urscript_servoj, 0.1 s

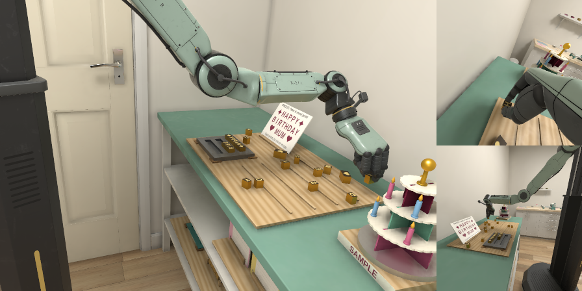R joints 27 34 56 -40 -77 99, 629 -430 70, 23 -15 -96, -45 -89 3, 2, tips 19 40 148, 22 70 150, 8 52 80, -13 49 72. Torso joints 716. Base. Camera -246 -674 452, 68 63 -38, 70 -71 6
servoj([0.4782, 0.5991, 0.9815, -0.6949, -1.3500, 1.7277])
rq_move(251)
set_thumb([0.019, 0.040, 0.148])
set_index([0.022, 0.070, 0.150])
set_middle([0.008, 0.052, 0.080])
set_ring([-0.013, 0.049, 0.072])
set_torso([0.716])
set_base([0.000, 0.000, 0.0000])

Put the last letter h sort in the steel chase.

servoj([0.4708, 0.5060, 1.1730, -0.6493, -1.3476, 1.5542])
rq_move(255)
set_thumb([0.020, 0.049, 0.146])
set_index([0.023, 0.061, 0.147])
set_middle([0.008, 0.052, 0.077])
set_ring([-0.013, 0.049, 0.071])
set_base([0.000, 0.000, 0.0002])
